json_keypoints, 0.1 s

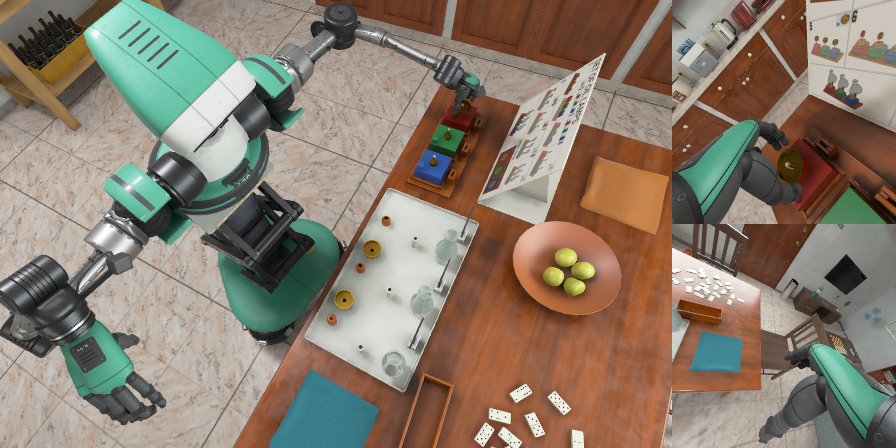R 397 -418 435, 0 0 -100, 94 -34 0, 96, tips 15 -12 123, 21 106 124, 4 106 125, -13 107 122, -28 104 102. L 413 663 101, 0 0 -100, -13 -99 0, 59, tips 15 -10 125, 24 -84 126, 6 -84 125, -10 -40 66, -22 -39 59. Base. Camera 754 -260 1092, -36 31 -88, 78 62 -10
{"right": {"points": [397.3, -417.0, 555.3, 342.6, -397.8, 435.4, 451.7, -437.2, 435.3], "thumb": [15.0, -12.1, 123.1], "index": [21.1, 105.7, 124.2], "middle": [4.0, 106.3, 125.3], "ring": [-12.5, 106.7, 121.6], "little": [-28.1, 104.4, 102.2]}, "left": {"points": [413.4, 662.3, 221.3, 408.1, 623.4, 101.2, 418.0, 701.8, 101.4], "thumb": [15.0, -9.6, 124.8], "index": [24.0, -83.5, 125.5], "middle": [6.0, -83.8, 125.1], "ring": [-9.8, -40.2, 66.1], "little": [-21.6, -39.2, 59.5]}, "base": [0.0, 0.0, 0.000]}

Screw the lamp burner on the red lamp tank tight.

{"right": {"points": [397.6, -417.0, 555.1, 342.8, -397.7, 435.1, 451.9, -437.1, 435.1], "thumb": [14.9, -12.0, 123.1], "index": [21.1, 105.6, 124.3], "ring": [-12.6, 106.7, 121.6]}, "left": {"points": [413.7, 661.7, 219.9, 426.2, 624.5, 99.8, 398.2, 698.3, 100.0], "thumb": [14.9, -9.9, 124.8], "index": [24.0, -83.7, 125.6], "middle": [6.0, -83.9, 125.1], "ring": [-9.9, -40.5, 66.4], "little": [-20.8, -38.8, 59.4]}}
